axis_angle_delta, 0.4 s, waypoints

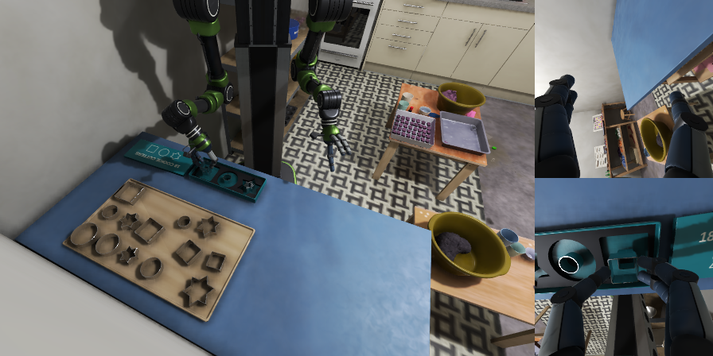R 358 -244 865, 0 1 -100, -43 -90 -1, 36, tips 0 -27 145, 12 26 147, -12 26 147. L 421 274 941, 94 14 -32, -31 -5 -95, 126, tips 0 75 145, 12 -74 147, -12 -74 147. Base. Camera 1058 -22 1612, -64 3 -77, 3 100 1

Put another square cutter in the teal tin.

right position: -0.2 -0.3 -1.1; rotation: -0.81 -0.59 0.01 0.5; gripper: 2.1; thumb: 0.0 0.8 -0.2; index: 0.0 -0.6 -0.1; middle: 0.0 -0.6 -0.1
base: 0.0 0.0 0.0
